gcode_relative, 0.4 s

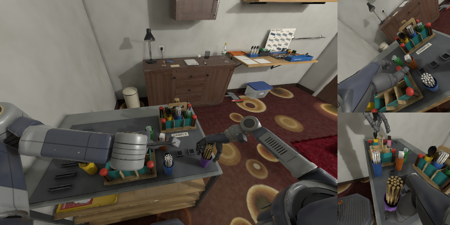R 376 -244 98, -38 32 -87, 65 76 0, 62, tips 15 9 124, 24 85 125, 6 86 125, -10 40 66, -21 40 59. L 374 30 214, 0 0 -100, -100 -1 0, 48, tips 70 -62 105, 26 -125 113, 6 -125 123, -12 -65 115, -23 -47 90. Base. Camera 116 -15 645, 73 -12 -67, -16 -99 0

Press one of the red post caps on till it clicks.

T1 G91 G1 X0.0 Y0.0 Z0.0 A0.0 B0.0 C0.0 S61.9
T2 G91 G1 X0.0 Y0.0 Z0.0 A0.0 B0.0 C0.0 S27.9
T2 M100 (thumb) -5.5 -8.7 -7.6
T2 M100 (index) -3.6 9.2 7.5
T2 M100 (middle) -0.7 4.4 2.5
T2 M100 (ring) -0.5 -27.1 -12.0
T2 M100 (little) -8.1 -36.2 -9.9
